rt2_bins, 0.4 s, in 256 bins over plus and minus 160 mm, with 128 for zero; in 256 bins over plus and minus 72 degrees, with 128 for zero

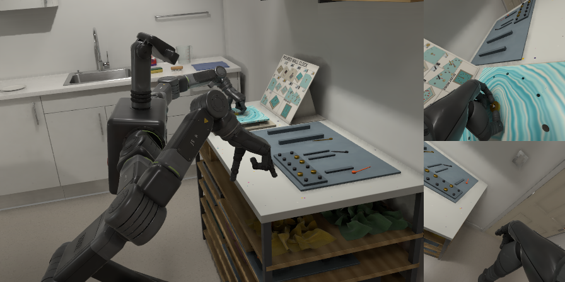R 339 -337 186, 0 0 -100, 100 0 0, 65, tips 15 -9 124, 15 99 126, 7 44 74, -10 40 66, -21 39 60. L 431 653 38, 1 -1 -100, -81 59 -1, 9, tips 18 -30 107, 18 -63 108, 7 -45 63, -10 -42 56, -22 -42 51. Base. Camera 181 -1267 645, 6 93 -36, 99 -9 -7

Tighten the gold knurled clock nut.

0 128 128 128 128 128 128 83 128 128 128 128 128 128 128 128 128 128 128 128 128 128 128 128 128 128 128 128 144 223 128 137 132 127 119 132 128 128 128 128 128 128 128 128 128 128 128 128
